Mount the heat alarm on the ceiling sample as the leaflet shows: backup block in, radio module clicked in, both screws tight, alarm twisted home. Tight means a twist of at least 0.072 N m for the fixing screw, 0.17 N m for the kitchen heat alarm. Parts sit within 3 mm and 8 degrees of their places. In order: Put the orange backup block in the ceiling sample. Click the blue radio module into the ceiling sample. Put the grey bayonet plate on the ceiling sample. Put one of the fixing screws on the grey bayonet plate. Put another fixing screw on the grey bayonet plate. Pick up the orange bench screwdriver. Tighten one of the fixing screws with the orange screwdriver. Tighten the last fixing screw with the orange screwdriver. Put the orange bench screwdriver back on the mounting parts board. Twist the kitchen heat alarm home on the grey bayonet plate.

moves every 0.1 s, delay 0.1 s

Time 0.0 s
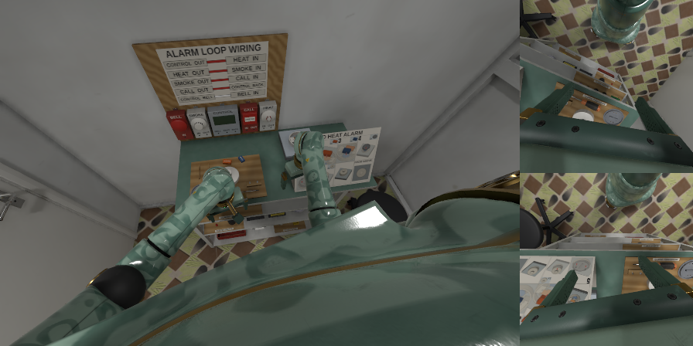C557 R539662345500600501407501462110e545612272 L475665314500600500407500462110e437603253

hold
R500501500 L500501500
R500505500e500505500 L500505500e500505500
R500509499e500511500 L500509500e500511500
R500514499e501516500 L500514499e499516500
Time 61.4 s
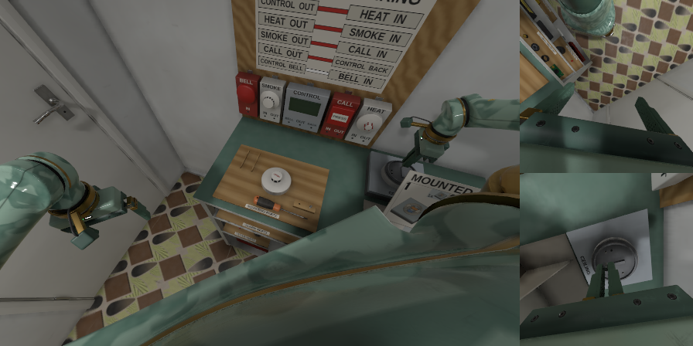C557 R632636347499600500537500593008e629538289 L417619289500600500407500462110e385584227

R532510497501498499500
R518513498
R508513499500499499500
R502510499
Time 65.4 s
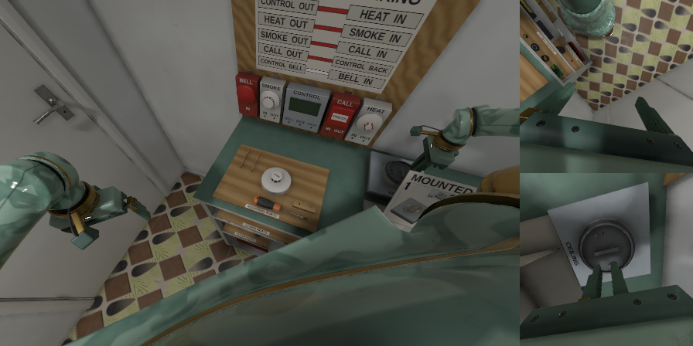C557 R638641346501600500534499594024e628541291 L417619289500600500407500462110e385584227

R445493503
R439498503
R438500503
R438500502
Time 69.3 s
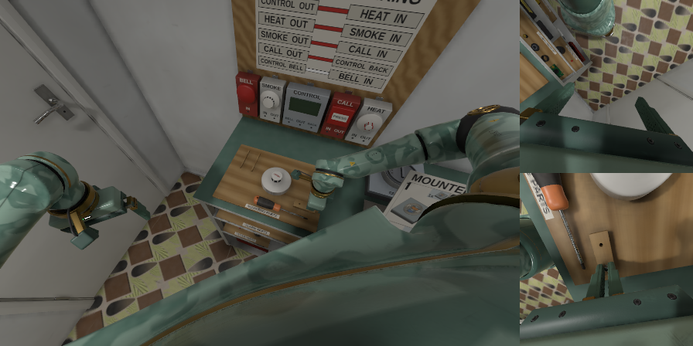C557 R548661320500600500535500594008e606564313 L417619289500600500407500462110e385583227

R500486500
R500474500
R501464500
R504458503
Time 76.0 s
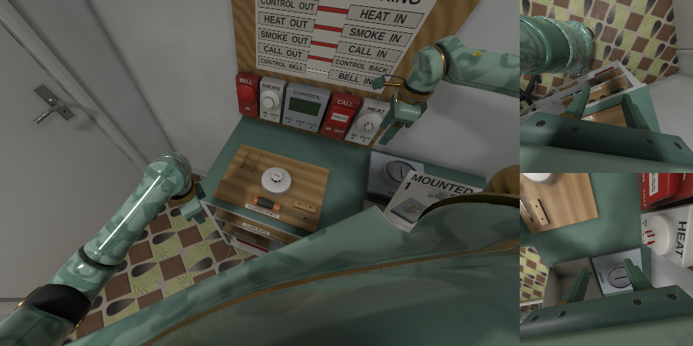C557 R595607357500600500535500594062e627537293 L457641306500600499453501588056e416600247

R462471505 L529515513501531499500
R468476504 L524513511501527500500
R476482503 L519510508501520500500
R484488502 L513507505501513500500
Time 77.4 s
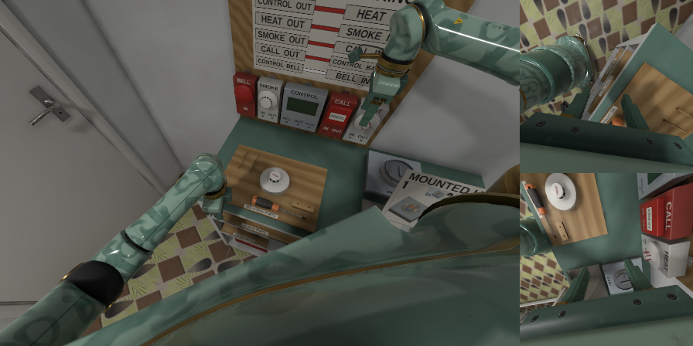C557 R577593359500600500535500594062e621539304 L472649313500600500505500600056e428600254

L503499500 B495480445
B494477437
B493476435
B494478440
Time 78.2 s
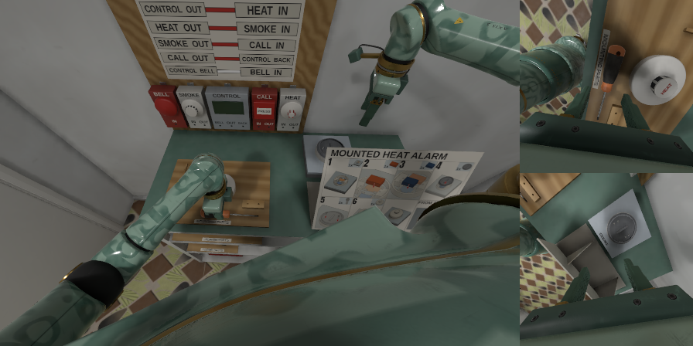C557 R577594359500600500535500594062e620539303 L471649313499600499505501600056e427600254

L498500500
hold
hold
hold
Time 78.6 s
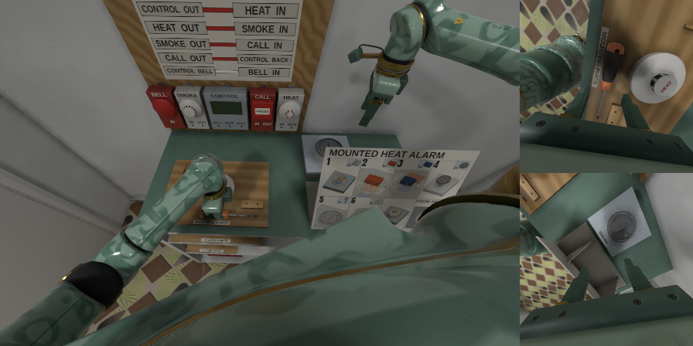C557 R577594359500600500535500594062e622539303 L471649313500600500505500600056e428600255

hold
hold
L499504500
L499510500
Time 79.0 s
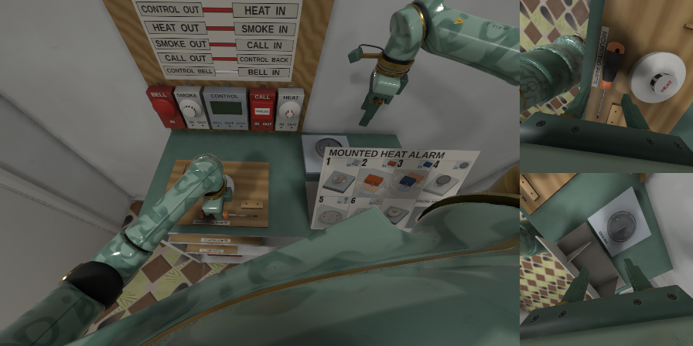C557 R577594359500600500535500594062e622539303 L471649313500600500505500600056e428600255

L498518499
L497525499
L497527500500501500500
L499524500
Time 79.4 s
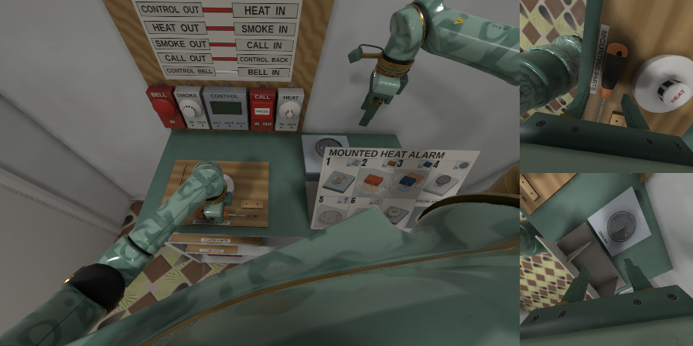C557 R577594359500600500535500594062e622539303 L470658313500600500505500600056e428601253

L499517500
L500510499
L500504499
hold
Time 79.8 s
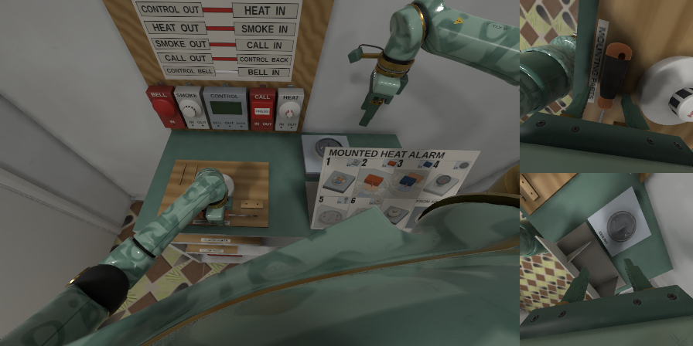C557 R577594359500600500535500594062e622539303 L470665313500600500506500600056e430601253

hold
L500500500
L500500500500500500460
L500500500500500500460
L500499500500500500462
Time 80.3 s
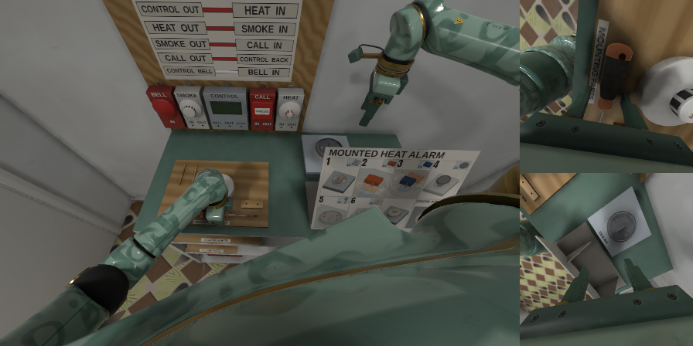C557 R577594359500600500535500594062e622539303 L470665313500600500506500600038e430601253

hold
L500498500
R500499500500498501500 L500493500
R500499500501497501500 L500486500
R499500499501494502500 L500475500
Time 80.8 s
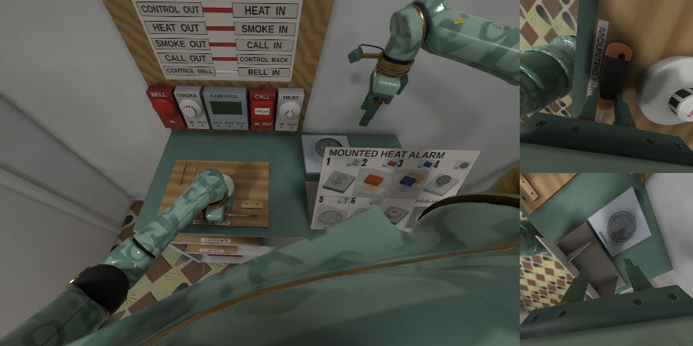C557 R577593360499600500534501594062e622539303 L470664313500600500506500600027e430601253

R499500499501491504500 L500465500
R498499500501489505500 L503460502500504502500
R497499500501487506500 L507460506500510505500
R494498501501486506500 L512466511501517508500
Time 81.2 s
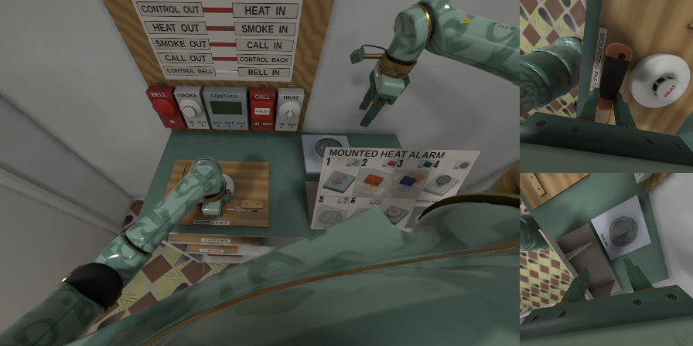C557 R576593360494600501520500598062e623539301 L471648314498600501510499600027e428598257

R491497502501486506500 L516474515502523510500
R485496502500486506500 L520480519504528512500
R481496503500486506500 L522484522506532513500
R478495504500486506500 L524486524508533512500
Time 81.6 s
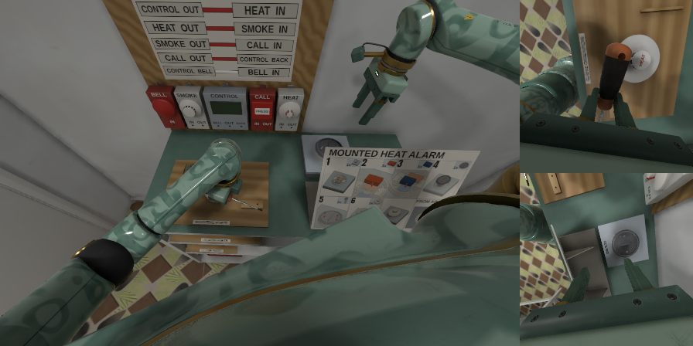C557 R571592360485599499498500600062e621539303 L478638321484598509545500589027e436592267

R476494504499486506500 L525486524510533511500
R476493504499486506500 L526485524512533510500
R476493503499486506500 L526485524512533508500
R476494503499486506500 L527485525513533507500
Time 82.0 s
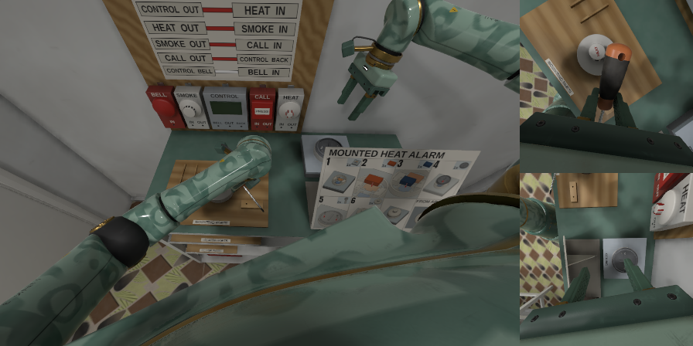C557 R561590362477597494477500597062e617541309 L489632331477592533582500557027e442585273

R476494503498486506500 L529485525514533505500
R476494503498486506500 L530485524515534503500
R477493503498486506500 L530484523516534501500
R477493503497486505500 L531484523516534499500
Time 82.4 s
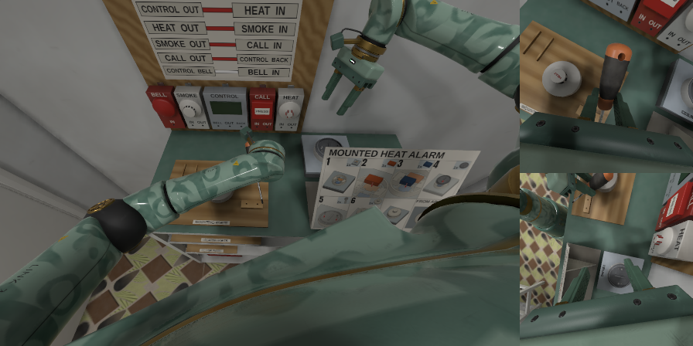C557 R552588364471595487459500591062e612542314 L500627341490582556599500517027e441580277

R477494502497486505500 L532484522515534497500
R477495502497487505500 L532484521515534495500
R478497501497488504500 L532483520514533494500
R481501500497490503500 L530484517513531493500
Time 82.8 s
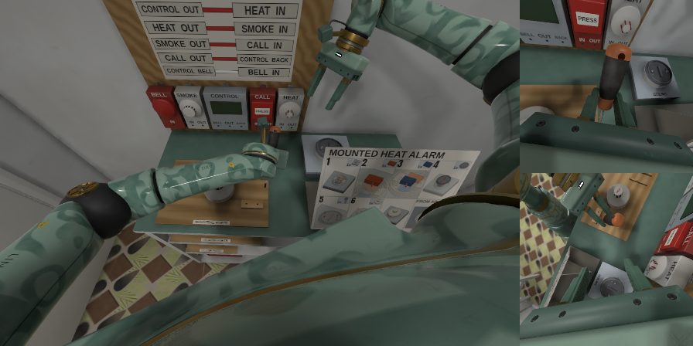C557 R542585365468592476441500581062e604542321 L514620350524568570595500468027e436573281

R484506498498492503500 L528485514511529492500
R489510496499495502500 L521488510508522493500
R492512495 L514491507505515495500
R495510495 L507494503503508497500
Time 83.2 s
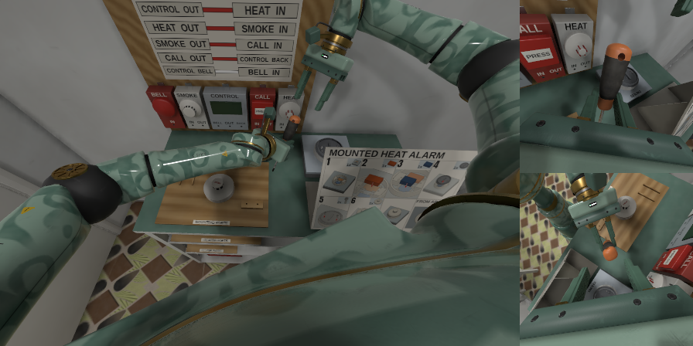C557 R535588364468589469431500573062e597544325 L526614357558552562573500431027e437564285

R497506496500500500500 L502496500501503498500
R499503498
hold
L500500500
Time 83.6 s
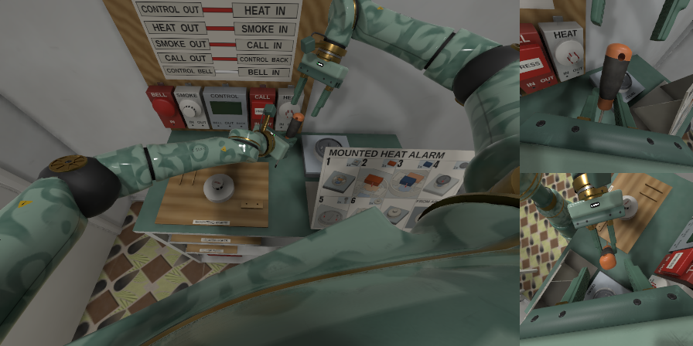C557 R534591364468589469431500573062e597545325 L527614358562550560569500428027e437563285

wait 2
L500499499
hold
L501498499
hold
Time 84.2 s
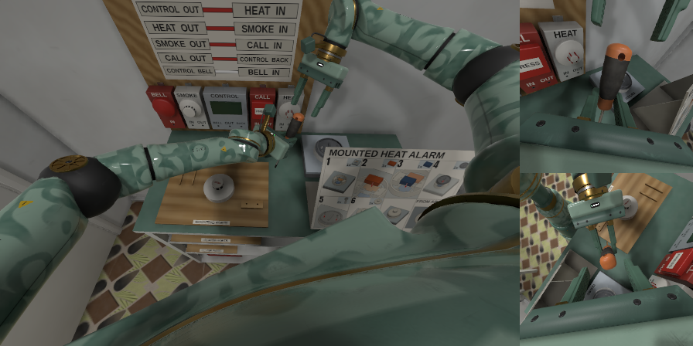C557 R534591364468589469431500573062e597545325 L528614358563550560569500428027e437563285

R500499499 L500499499
hold
hold
R499503498 L500499499
R497507497
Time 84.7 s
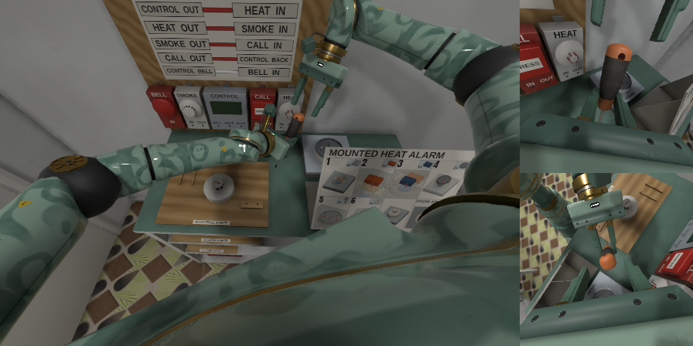C557 R534591363468589469431500573062e597545325 L528613358563550560569500428027e437563285

R495512496
R493516495
R492519493
R492521493
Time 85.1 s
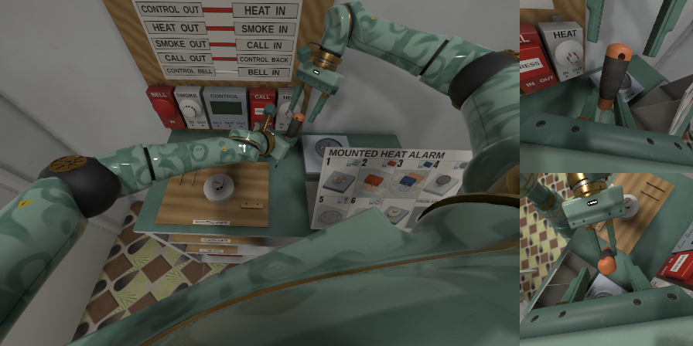C557 R532596362468589469431500573062e597548325 L528613357563550560569500428027e436563285

R493520493
R494517493
R496512495
R497507497
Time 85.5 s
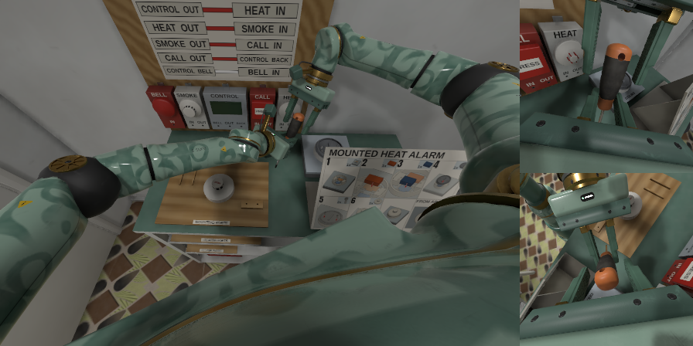C557 R529605359468589469431500573062e596552324 L528613357563550560569500428027e437563285

hold
hold
hold
R500499499500500500460
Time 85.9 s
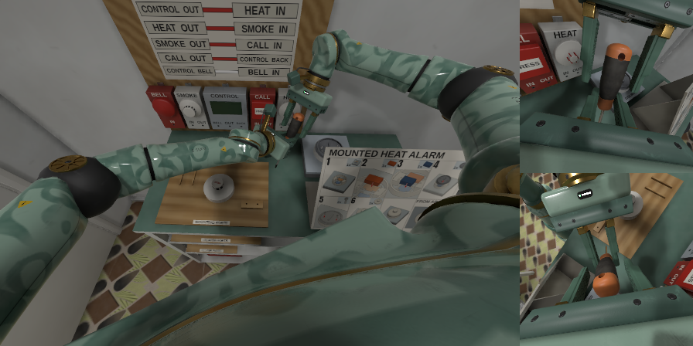C557 R528607359468589469431500573062e596553324 L528613357563550560569500428027e437563285

R500499499500500500460
R500500500500500500460
R500500500500500500490
R500499500500500500490
R501499499500500500490
